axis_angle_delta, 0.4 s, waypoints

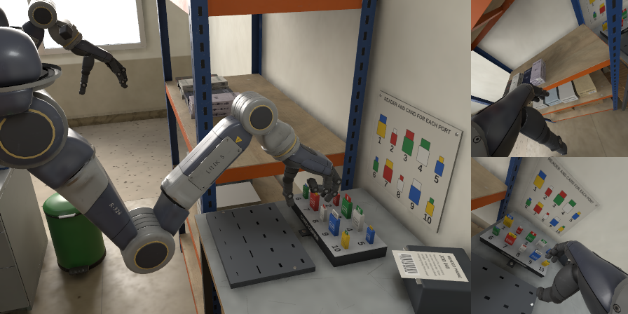R 561 -258 136, 4 -1 -100, 95 -30 4, 63, tips 15 8 124, 24 86 126, 7 86 125, -10 40 66, -22 39 60. L 326 355 259, 0 0 -100, -100 0 0, 96, tips 15 12 123, 21 -106 124, 4 -106 125, -13 -107 122, -28 -104 102. Base. Camera 66 -790 583, 46 77 -44, 85 -52 -2

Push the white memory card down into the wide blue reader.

right position: -8.5 0.5 0.5; rotation: -0.15 -0.92 -0.36 1.4; gripper: 6.2; thumb: -0.1 0.0 0.0; index: 0.0 0.0 0.0; middle: 0.0 0.0 0.0; ring: 0.0 0.0 0.0; little: 0.0 -0.1 0.0
left position: 0.0 0.0 -0.1; rotation: 0.54 -0.84 0.01 0.1
base: 0.0 0.0 0.0
